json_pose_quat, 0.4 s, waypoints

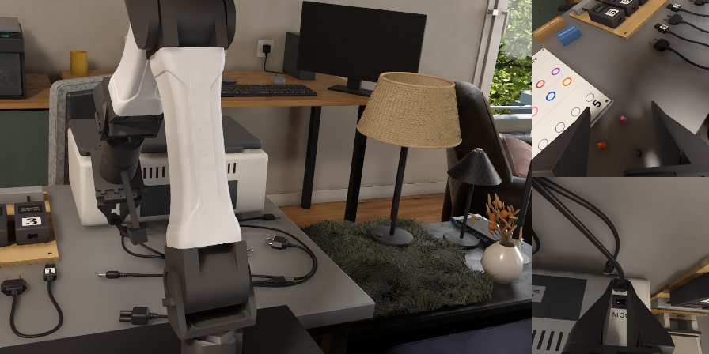R 511 -275 842, 67 -1 -74, 0 100 -1, 18. L 302 369 879, 63 -52 -58, -70 -71 -12, 75. Camera -444 -125 1270, 86 -38 -34, -37 -92 8
{"right": {"position": [0.511, -0.275, 0.842], "rotation": [0.359, -0.003, 0.933, -0.006], "gripper": 0.018}, "left": {"position": [0.302, 0.369, 0.879], "rotation": [0.124, 0.811, -0.362, 0.442], "gripper": 0.075}}

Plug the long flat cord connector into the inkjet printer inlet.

{"right": {"position": [0.519, -0.272, 0.855], "rotation": [0.371, -0.006, 0.929, 0.001], "gripper": 0.008}}
